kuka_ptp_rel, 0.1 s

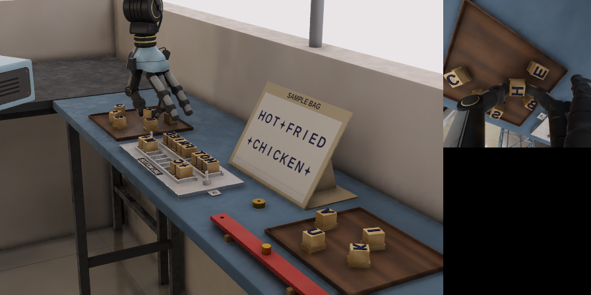R joints 0 46 1 107 -6 28 99, 699 0 48, -1 -4 -100, -6 -100 4, 24, tips 0 -25 175, 30 110 168, 0 23 177, -30 110 168. Torso joints 556. Camera -701 -1039 535, 82 47 -33, 50 -87 0

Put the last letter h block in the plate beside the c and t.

PTP_REL {A1 0.04, A2 -1.22, A3 0.00, A4 0.20, A5 0.20, A6 1.02, A7 -0.25}
GRIP(9.6)
SET_index({index_x 0.0, index_y -2.2, index_z 1.6})
SET_ring({ring_x 0.0, ring_y -2.3, ring_z 1.7})
